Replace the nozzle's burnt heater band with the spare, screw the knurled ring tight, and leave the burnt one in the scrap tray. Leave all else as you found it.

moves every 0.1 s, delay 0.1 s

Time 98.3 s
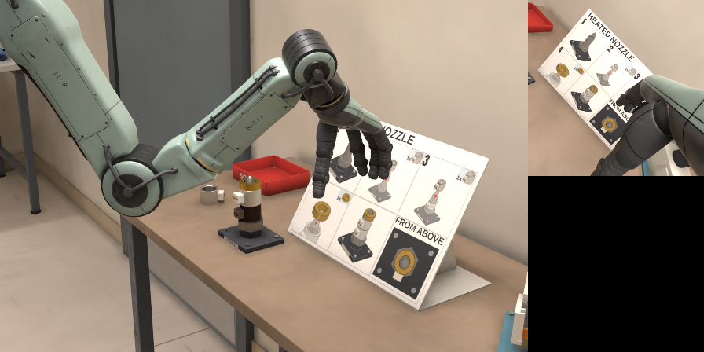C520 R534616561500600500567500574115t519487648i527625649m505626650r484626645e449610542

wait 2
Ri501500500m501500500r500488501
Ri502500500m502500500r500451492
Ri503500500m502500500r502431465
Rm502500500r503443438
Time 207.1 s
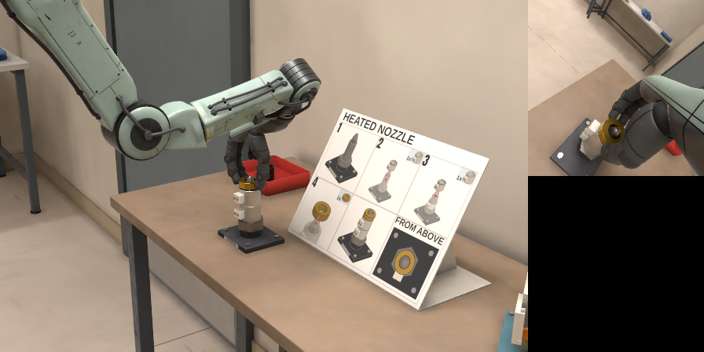C520 R492644635500600500437500577040t519526648i531585649m508585649r487548578e444596572

R499500500500543500500t503525493r500500496
R499500501500543499500t503527493i499486497m500486496r500500497
R499500501500540499500r500500497
R500499500501537499500r500501497
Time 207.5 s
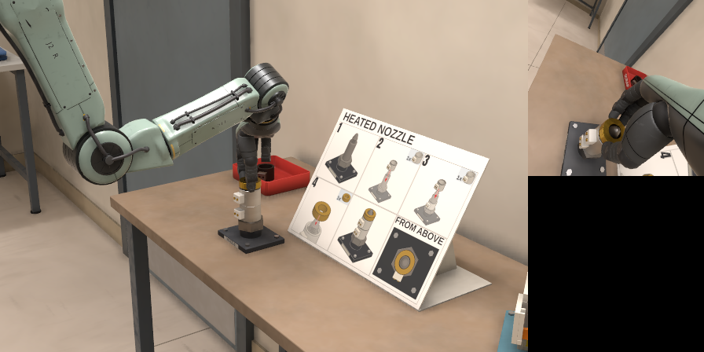C520 R492644635499600499496501600037t519528648i531584649m508584649r487548573e429604563

R500500500500535499500r500501497
R500500500500534499500
R499500500500532499500r500501497
R499500500500530499500
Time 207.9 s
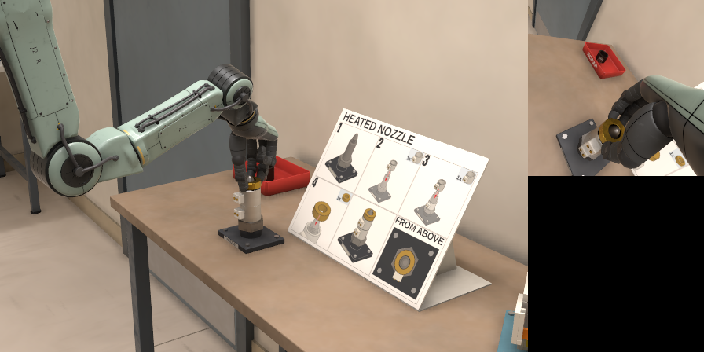C520 R492644635499600500548500588037t519528648i531584649m508585649r487549570e416607557

R500500500500530500500
R500500500500530500500r500502499
R499500500499530499500
R499500500499530499500
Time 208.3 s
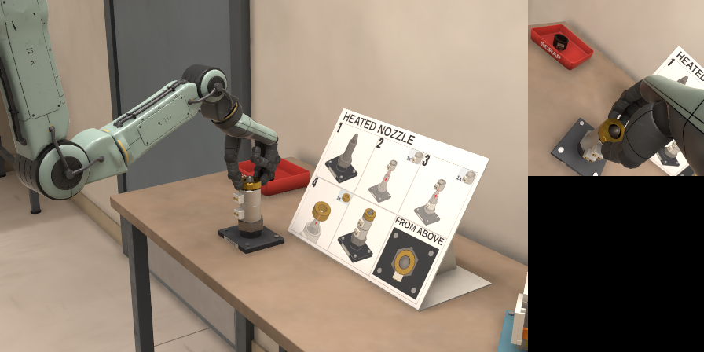C520 R492644635500600501582500557037t519528648i531584650m508585649r487551567e411608555

R500500500499531500500
R500500500499531500500
R500500500500532500500
R500500500500534500500
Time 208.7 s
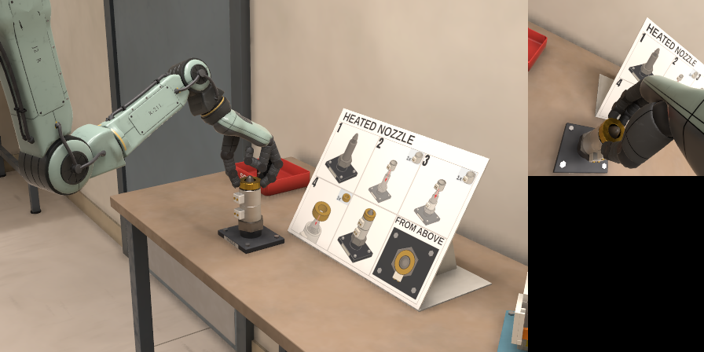C520 R492644635500600500599500513037t520528648i531584650m508585649r487552567e411608559

R500500500499536501500
R500500500499538501500
R500500500499541500500
R500500500499540500500
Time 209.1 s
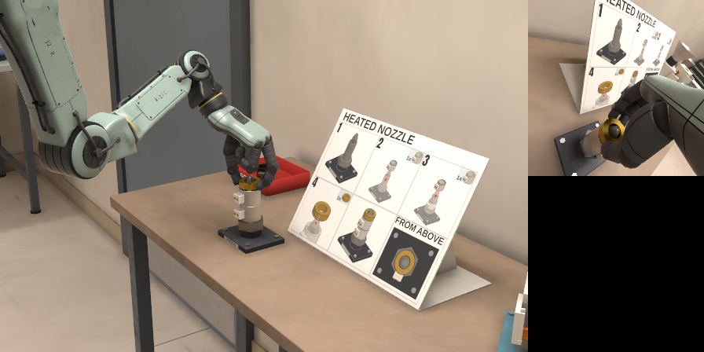C520 R492644635500600500590500457037t520528648i531584650m508584649r487552567e417605571

R500500499500526501500
R500500499500510501500
hold
hold
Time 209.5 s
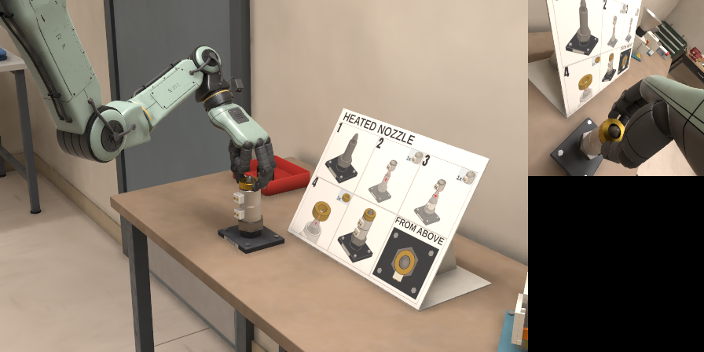C520 R492644635500600500572500431037t520528648i531584650m508584649r487552567e422601581

R499500500500498500500t501522495i498489498m499489497
Rt500509498i499496499m500496499
R500500499500497500500t500499500i501500500m501500500
R500500499500494500500i501500500m500501500
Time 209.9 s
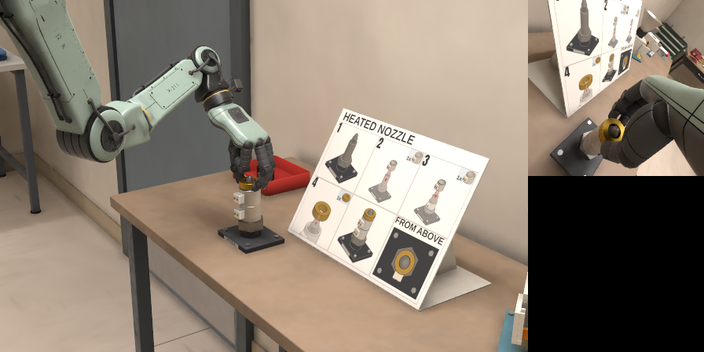C520 R492644635500600500573500432038t521527648i531585650m508585650r487552567e422601581

R499500500500488500500t499500500i500501500
R499500500500481500500t499500500m500501500
R500500500500471500500t499498500i499503500m500503500
R500500500501462500500t499494500i499507500m500507500r500499503
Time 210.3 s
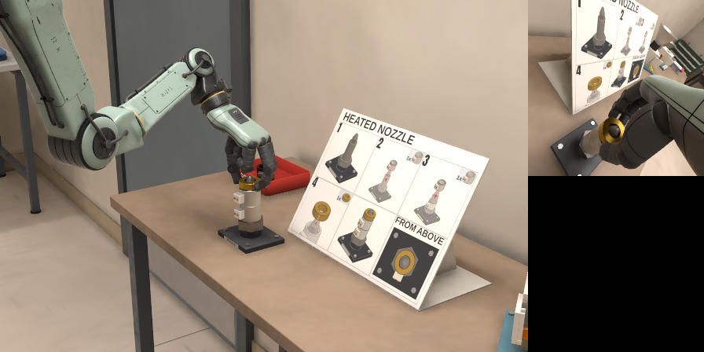C520 R492644635500600499587500450042t521525649i531586650m508586650r487552567e420603576

R500500499501460500500t498493500r500499506
R500500499501463500500t499496500i500503500r500499506
R500500500501464500500r500499506
R500500501501466499500t500501500r500498505
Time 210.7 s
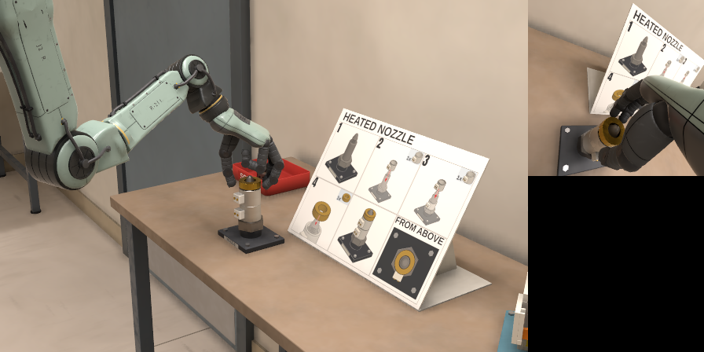C520 R492644635499600499600501500055t520519649i531593650m508593650r487551573e413607563

R501499500501469499500r500498505
R500499500501470500500
R500499500501470500500
R500500500501470500500r500500501
